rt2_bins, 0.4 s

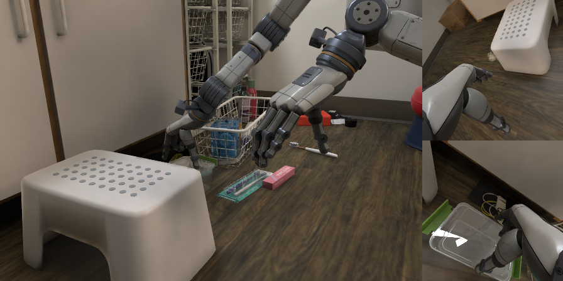R 413 -318 103, 5 3 -100, 60 -80 1, 71, tips 15 -12 123, 15 103 124, 6 44 75, -10 40 67, -21 39 60. L 300 98 259, 0 0 -100, -100 0 0, 96, tips 15 12 123, 21 -106 124, 4 -106 125, -13 -107 122, -28 -104 102. Camera 566 594 463, -25 -92 -32, -96 27 -3

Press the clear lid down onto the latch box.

0 124 127 128 119 129 147 67 128 128 128 128 128 128 128 128 128 128 128 128 128 128 128 128 128 128 128 128 128 0 128 128 128 128 128 128 128 128 128 128 128 128 128 128 128
